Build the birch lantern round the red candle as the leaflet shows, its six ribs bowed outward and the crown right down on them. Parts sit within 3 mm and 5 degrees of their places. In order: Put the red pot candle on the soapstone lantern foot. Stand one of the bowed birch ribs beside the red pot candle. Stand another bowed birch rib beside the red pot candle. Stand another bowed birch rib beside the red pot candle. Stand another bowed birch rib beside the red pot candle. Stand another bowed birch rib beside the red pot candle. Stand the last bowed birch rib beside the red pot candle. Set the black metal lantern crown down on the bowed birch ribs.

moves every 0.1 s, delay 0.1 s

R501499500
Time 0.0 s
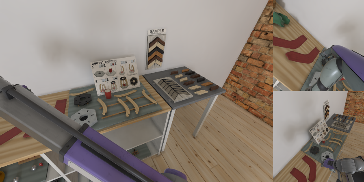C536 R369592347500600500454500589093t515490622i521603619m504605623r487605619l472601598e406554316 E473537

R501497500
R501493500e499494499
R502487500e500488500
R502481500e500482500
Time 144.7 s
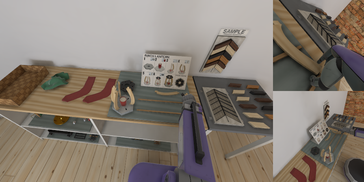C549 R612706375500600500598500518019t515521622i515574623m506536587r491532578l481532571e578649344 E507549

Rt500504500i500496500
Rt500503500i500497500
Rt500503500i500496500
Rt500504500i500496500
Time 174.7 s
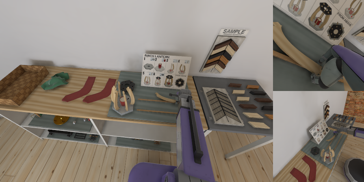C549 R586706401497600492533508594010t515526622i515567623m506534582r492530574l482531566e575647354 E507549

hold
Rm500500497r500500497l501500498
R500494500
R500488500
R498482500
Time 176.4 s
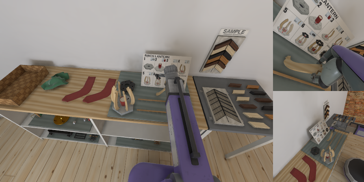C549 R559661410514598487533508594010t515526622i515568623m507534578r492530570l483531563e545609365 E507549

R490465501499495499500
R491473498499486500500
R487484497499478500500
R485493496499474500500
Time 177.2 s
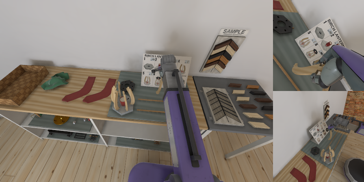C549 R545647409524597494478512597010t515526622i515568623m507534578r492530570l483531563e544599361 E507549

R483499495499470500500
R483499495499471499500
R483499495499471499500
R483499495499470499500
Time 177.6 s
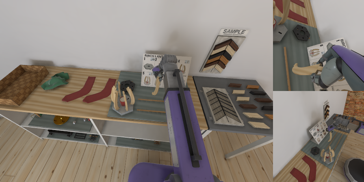C549 R538647408526596503439514578010t515526622i515568623m507534578r492530570l483531563e545598362 E507549

R484499495499470499500
R484499495500470499500
R483499495500471499500
R483499495500471498500
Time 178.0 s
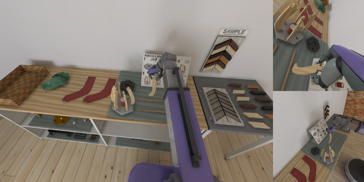C549 R530646406525596515412516544010t515526622i515568623m507534578r492530570l483531563e544597366 E507549

R484499496500470498500
R484499496500470499500
R485499495500471499500
R484499495500471499500
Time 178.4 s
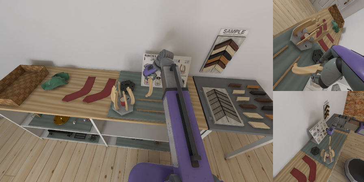C549 R522646405519595525402519503010t515526622i515568623m507534578r492530570l483531563e541597371 E507549

R484499495501471499500
R485499496501471499500
R485498496501471499500
R485498496501471499500
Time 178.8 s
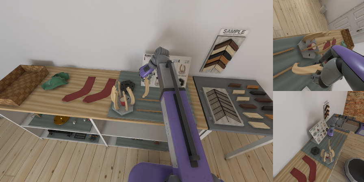C549 R515646404508594533410522461010t515526622i515568623m507534578r492530570l483531563e535596377 E507549

R485498495501472499500
R487498496501474499500
R488499497501478499500
R492499498501485500500
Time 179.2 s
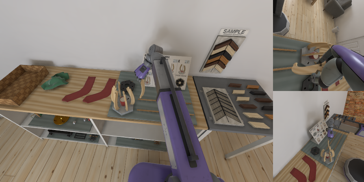C549 R508645402496593536433524430010t515526622i515568623m507534578r492530570l483531563e528595382 E507549

R496499498501490500500
R499498498
hold
hold
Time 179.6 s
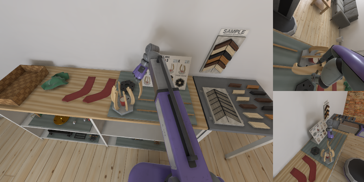C549 R506645402492593536443525422010t515526622i515568623m507534578r492530570l483531563e527595383 E507549

hold
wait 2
R502499499
hold
hold
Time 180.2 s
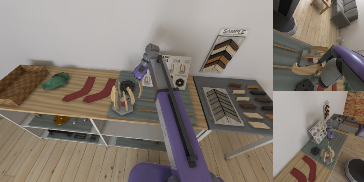C549 R506645402492593536443525422010t515526622i515568623m507534578r492530570l483531563e527595383 E507549

hold
R498500499t500509498i502491499m500499498r500500497l501500499
R493500499501499500500t500510497i502490498m500499496r500499496l501500497
R486501499502499499500m500499496r500499496l501500496
R479502499502499499500m500499496r500499496
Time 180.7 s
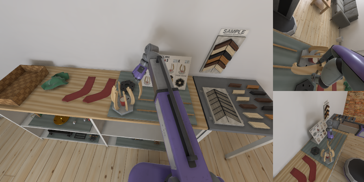C549 R504646402492593537443526422009t514526622i516567623m507533576r492529568l483531561e524595383 E507549

R473504499502499499500m500499496r499500496l501500498
R470505500502499499500m500500496
R471505499
R475504499
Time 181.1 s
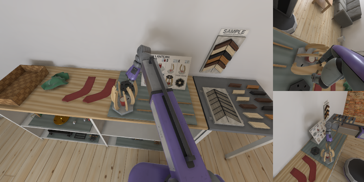C549 R491648403493592539445529422008t514527622i516567623m507533571r492529565l483531558e512597382 E507549

R480503499
R483502500
R490501500501500500500
R494500499
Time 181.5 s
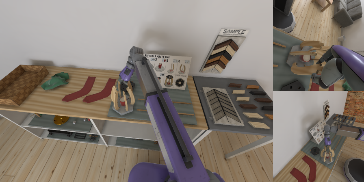C549 R483650403493592539445529422008t514527622i516567623m507533570r492529565l483531558e506598382 E507549

Rt502510498i500491499r500500498l500500499
hold
hold
R501499499
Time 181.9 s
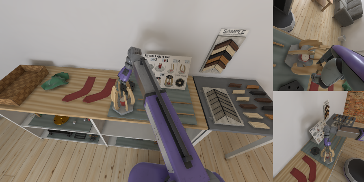C549 R482650403493591540445530422009t515526622i515567623m507533570r492529564l482531557e505598382 E507549

hold
R500501500
R500503501
R500504502
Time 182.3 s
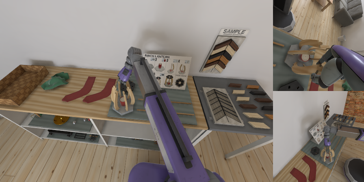C549 R482651403493591540445530422009t515526622i515566623m507533570r492529564l482531556e505599383 E507549

R500503501
R500501500
R500501499
R500502499
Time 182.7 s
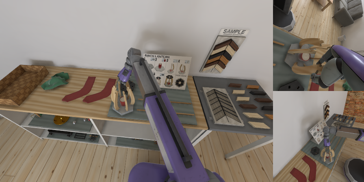C549 R481652404493591540445530422009t515526622i515566623m507533570r492529564l482531556e504600383 E507549

R500502499
R500501499
R501502498
R501504497
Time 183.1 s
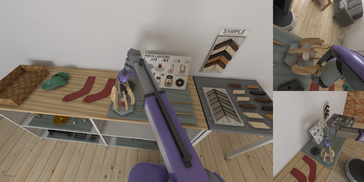C549 R481653404493591540445530422009t515526622i515566623m507533570r492529564l482531556e504602383 E507549

R501504497501499500500
R501504498
R502504498
R502504498
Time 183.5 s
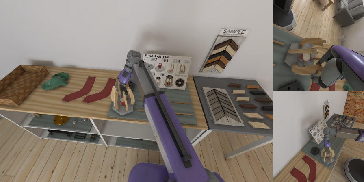C549 R481656403493591540446531422009t515526622i515566623m507533570r492529564l482531556e504604382 E507549

R501504499
R500504499
R501498499
hold
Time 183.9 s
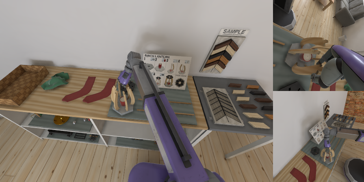C549 R481658403493591541446531422009t515526622i515566623m507533570r492529564l482531556e504605382 E507549

hold
R501499499
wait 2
Rt501508497i501494499
Rt500503499i500498500
Rt500499500i500501500
hold
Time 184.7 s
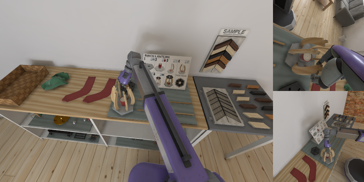C549 R481657403493591541446531422010t515525622i515567623m507533570r492529564l482531556e504604382 E507549

Rt500499500i500501500
Ri500501500
Rt500497500i500503500
Rt500495500i500508500m500500504r500500503l500500504
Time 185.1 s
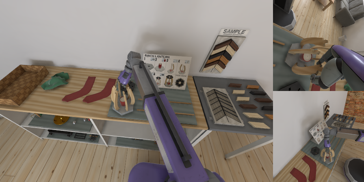C549 R481657403493591541446531422012t515523622i515568623m507533570r492529564l482531556e504604382 E507549

Ri500507500m500501506r500499506l500500505
Rt500498500m500502511r499501509l500501507
Rm500502507l500501509
Rm500503505r500501505l500501505
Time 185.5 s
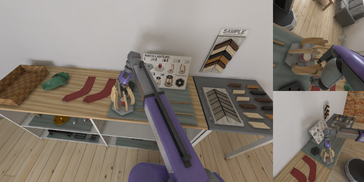C549 R481657403493591541446531422021t515519622i515575623m507534580r491529572l482531564e504604382 E507549

Rm499501506r500501503l500500503
Rm499501506r500501503l500501502
Rl500501502
Rr500501502l500501502
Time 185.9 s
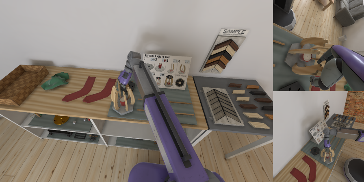C549 R481657403493591541446531422021t515519622i515576623m506536586r492531577l482533568e504604382 E507549

Rr500501502l500500503
R501498499
R500496498
R500493496
R500488494
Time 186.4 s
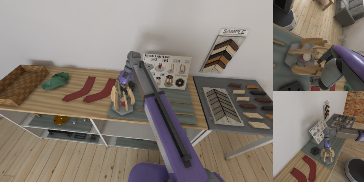C549 R481656402493591541446531422021t515519622i515576623m506536586r492531578l482532570e504603381 E507549

R500479495
R500473496
R501475497
R501482498
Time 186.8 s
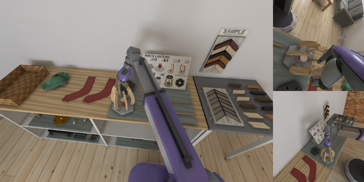C549 R480646401493591541446531422021t515519622i515576623m506536586r492531578l482532570e504595380 E507549

R501490499
hold
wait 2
Rt500497500i500504500m500502504
Rt500488501i502513499m499514520
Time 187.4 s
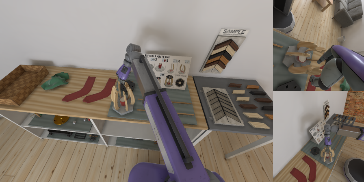C549 R480644401493591541446531422021t515519622i515576623m506536587r492531578l482532570e504593380 E507549

Rt500478501i505522498m499534533
Rt500475499i505523496m499553530
Rt500481499i506516497m500550517
Rm502537504
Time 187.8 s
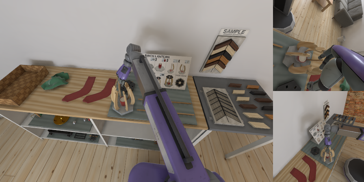C549 R480644401493591541446531422077t515496623i520599620m505578622r492531578l482532570e504593380 E507549

Rm502519500
hold
R501498500500501500500t500502500i501499501m500499500
R501495505499504500500m500499500
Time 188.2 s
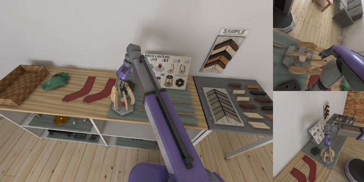C549 R480644401493591541446531422093t515490622i523604619m507604623r492531578l482532570e504593380 E507549

R503491512497509500500t500512502i500495502m500494501r500499498l501500499
R505488524494518500500t500500499i500499501m500499500r500500499l501500501
R507490534491526500500t500502499i500497501m500497500
R507505540490530502500t500502498i500495501m500495499
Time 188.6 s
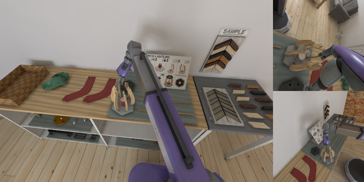C549 R482641408501594535431526432090t515495623i524600620m506600623r492531578l482532570e506590391 E507549

R508523540490531503500t500507499i500492502m500491499
R508540537491531504500t500510500i500490502m500489500
R508551534492529504500t500511500m500489500
R507557530493527505500t500510500i500492501m500495500
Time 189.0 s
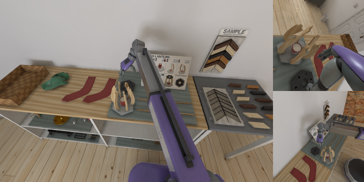C549 R485653425509598517407514467073t515503622i524591622m506590623r492531578l482532571e512605406 E507549

R507558528494525506500t500502500i500494500m500496500
R507559527495525506500t500501500i500496500
R507558526496524506500m500498500
R507552523497520506500t500503500
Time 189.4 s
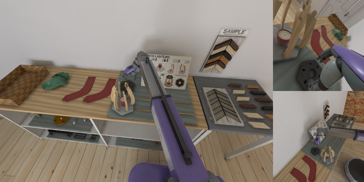C549 R487678437505600504400505503061t515508622i524584623m506585623r492531578l482532571e518628414 E507549

R506543518498515505500t500504500i500497500m500497500l500500499
R504530511500509503500t500500501i500500501m500499500l500501500
R502520506501504501500t500501500
R501509502i500501500m500501500l500500501
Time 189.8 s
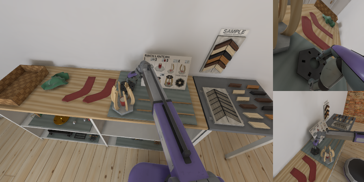C549 R489695444500600500402500522058t515511622i524584623m506583623r492531578l482532570e521642417 E507549

hold
hold
Rt500499500
hold
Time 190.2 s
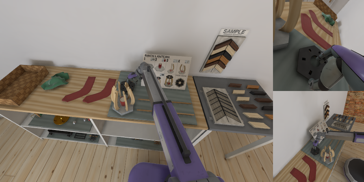C549 R489697445500600500402500522057t515511622i524584623m506584623r492531578l481532571e521643417 E507549

hold
R501505499
R501512498
R501515499
R501515499
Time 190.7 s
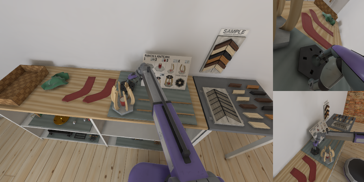C549 R489700445500600500402500522058t515511622i524584623m506584623r492531578l481532571e521647417 E507549

R501512499
R501508498
hold
R501500499
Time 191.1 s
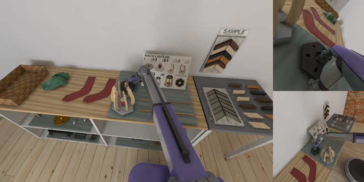C549 R489706444500600500402500522058t515511622i524584623m506584623r492531578l481532571e521651417 E507549

Rt500502500i500499500m500498500
Rt500505500i500496500m500495500
hold
Ri500496500m500495500
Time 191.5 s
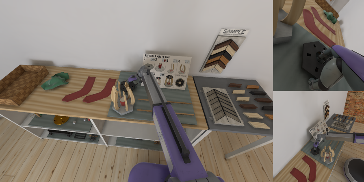C549 R489706444500600500402500522051t515515622i524581623m506580623r492531578l481532571e521651417 E507549

Rt500502500i500496500m500495500
Ri500496500m500495500
Rt500502500i500496500m500500499
Rt500502500i500495500m500501500
